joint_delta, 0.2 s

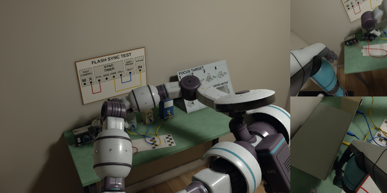R joints 135 2 -108 62 -87 83 -3, 919 131 36, 42 39 -82, -29 -80 -52, 0, tips 26 43 133, 27 68 135, 9 56 78. L joints 111 79 -36 120 85 -97 37, 591 424 326, 0 0 -100, -100 0 0, 119, tips 22 14 152, 30 -130 154, 6 -130 154. Torso joints 293. Base. Camera -294 1024 1162, 62 -61 -50, -72 -69 -6

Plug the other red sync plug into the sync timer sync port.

R497498500487499499490501t503519490i504483489m500500500 L500498499499499499500500 B500500500
